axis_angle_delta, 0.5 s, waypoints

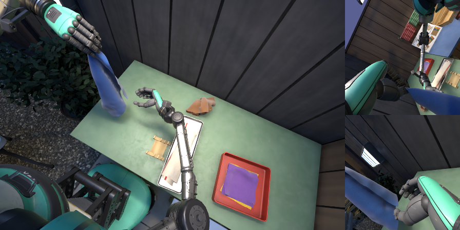R 516 -24 950, -34 91 -25, 94 35 -1, 36, tips 15 21 124, 21 73 125, 4 73 125, -12 74 122, -27 75 109. L 480 73 1193, 21 -53 -82, 38 82 -42, 0, tips 13 -41 124, 21 -48 125, 4 -48 126, -13 -47 122, -28 -49 109. Base. Camera 238 -305 1560, 41 15 -90, 45 -89 5

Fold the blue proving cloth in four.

right position: -0.3 3.6 -0.7; rotation: -0.03 0.01 -1.00 9.6; gripper: 3.7; thumb: 0.0 -0.1 0.0; index: 0.0 0.0 0.0; middle: 0.0 0.0 0.0; ring: 0.0 0.0 0.0; little: 0.0 0.0 0.0
left position: 0.0 0.0 0.0; thumb: 0.5 -2.2 -0.9; index: -0.1 1.0 -0.4; middle: 0.1 0.8 -0.4; ring: 0.0 -0.1 0.0; little: 0.0 0.0 0.0
base: 0.0 0.0 0.0
